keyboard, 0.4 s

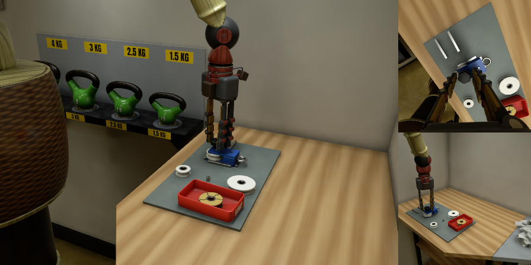R 56 380 855, -1 100 0, 65 1 -76, 42. Base. Camera 1303, 1 39 92, 100 -2 0

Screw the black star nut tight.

> q47
